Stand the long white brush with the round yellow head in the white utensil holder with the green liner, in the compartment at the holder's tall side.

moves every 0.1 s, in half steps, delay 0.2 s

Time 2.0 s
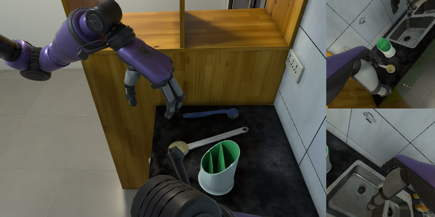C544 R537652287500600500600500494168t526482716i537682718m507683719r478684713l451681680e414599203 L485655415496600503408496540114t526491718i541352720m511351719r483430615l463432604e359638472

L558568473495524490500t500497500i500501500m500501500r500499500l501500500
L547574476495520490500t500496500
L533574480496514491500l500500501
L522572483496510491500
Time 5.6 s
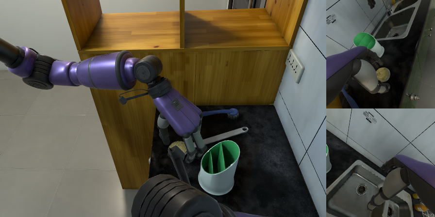C544 R537652287500600500600500494168t526482716i537682718m507683719r478684713l451681680e414599203 L505700404500600500425500566097t526480718i541357719m511357719r483429616l463432605e366641461

L498504501i500505500m500505500
L496502501
L496502501t500495500i500505500m500505500
Li500505500m500505500
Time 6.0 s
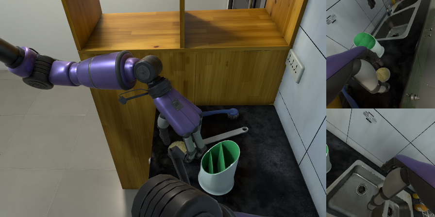C544 R537652287500600500600500494168t526482716i537682718m507683719r478684713l451681680e414599203 L505700404500600500425500567091t526478718i541361719m511360719r483429616l463432605e366641461

Lt500495500i500505500m500505500
Lt500495500i500505500m500505500
Lt500495500i500505500m500505500
Lt500495500i500505500m500505500
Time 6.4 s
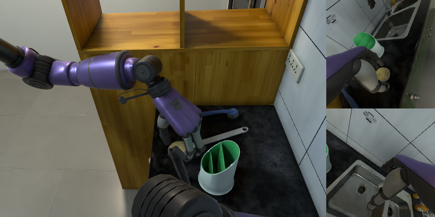C544 R537652287500600500600500494168t526482716i537682718m507683719r478684713l451681680e414599203 L505700404500600500425500567084t526476718i541366720m511366719r483429616l463432605e366641462

Lt500495500i500505500m500505500
Lt500494500i500505500m500505500
Lt500494500i500505500m500505500
Lt500494500i500505500m499500500
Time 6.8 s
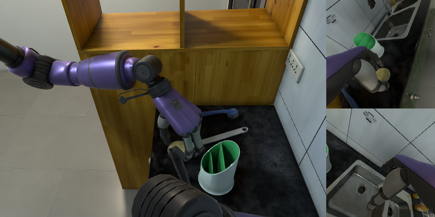C544 R537652287500600500600500494168t526482716i537682718m507683719r478684713l451681680e414599203 L505700404500600500425500566075t526473718i541372720m511373719r483429616l463432605e366641462

L498502499t500498500i500505500m500499500
Li500506500
Li500506500
Lt501491499i500503499m500503499r500500499l500500499
